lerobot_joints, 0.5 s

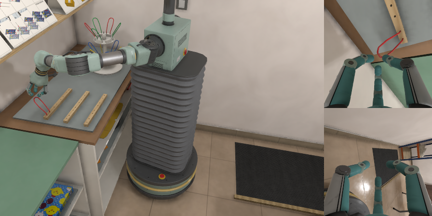R joints 19 26 -131 63 -134 72 72, -90 -394 469, -63 -53 -57, -78 42 47, 45, tips 0 -31 147, 27 15 146, -27 16 147. L joints 104 64 -118 88 -117 64 -156, 582 489 925, 41 9 -91, -88 -19 -42, 23, tips 0 20 147, 17 -10 147, -17 -10 147. Torso joints 358. Base. Camera -494 1366 1781, 29 -75 -60, -92 -39 5
{"right_j1.pos": 19.2, "right_j2.pos": 26.4, "right_j3.pos": -131.4, "right_j4.pos": 63.1, "right_j5.pos": -134.0, "right_j6.pos": 72.0, "right_j7.pos": 71.5, "right_grip.pos": 32, "right_thumb_x.pos": 0.0, "right_thumb_y.pos": -30.6, "right_thumb_z.pos": 147.0, "right_index_x.pos": 26.7, "right_index_y.pos": 15.3, "right_index_z.pos": 146.4, "right_middle_x.pos": -26.5, "right_middle_y.pos": 15.8, "right_middle_z.pos": 146.9, "left_j1.pos": 104.0, "left_j2.pos": 64.5, "left_j3.pos": -118.5, "left_j4.pos": 88.0, "left_j5.pos": -117.3, "left_j6.pos": 63.5, "left_j7.pos": -156.3, "left_grip.pos": 16, "left_thumb_x.pos": 0.0, "left_thumb_y.pos": 20.2, "left_thumb_z.pos": 147.1, "left_index_x.pos": 16.9, "left_index_y.pos": -9.6, "left_index_z.pos": 146.7, "left_middle_x.pos": -17.1, "left_middle_y.pos": -9.5, "left_middle_z.pos": 146.9, "t1.pos": 358.2, "forward.pos": 0.0, "left.pos": 0.0, "turn_left.pos": 0.0}

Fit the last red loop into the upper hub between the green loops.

{"right_j1.pos": 19.2, "right_j2.pos": 26.4, "right_j3.pos": -131.4, "right_j4.pos": 63.1, "right_j5.pos": -134.0, "right_j6.pos": 72.1, "right_j7.pos": 71.5, "right_grip.pos": 32, "right_thumb_x.pos": 0.0, "right_thumb_y.pos": -30.6, "right_thumb_z.pos": 147.0, "right_index_x.pos": 26.4, "right_index_y.pos": 15.6, "right_index_z.pos": 146.0, "right_middle_x.pos": -27.0, "right_middle_y.pos": 16.1, "right_middle_z.pos": 146.5, "left_j1.pos": 100.4, "left_j2.pos": 62.7, "left_j3.pos": -117.8, "left_j4.pos": 84.4, "left_j5.pos": -115.7, "left_j6.pos": 60.0, "left_j7.pos": -156.9, "left_grip.pos": 16, "left_thumb_x.pos": 0.0, "left_thumb_y.pos": 19.5, "left_thumb_z.pos": 146.7, "left_index_x.pos": 16.6, "left_index_y.pos": -9.8, "left_index_z.pos": 146.4, "left_middle_x.pos": -16.8, "left_middle_y.pos": -9.3, "left_middle_z.pos": 146.6, "t1.pos": 358.2, "forward.pos": 0.0, "left.pos": 0.0, "turn_left.pos": 0.0}
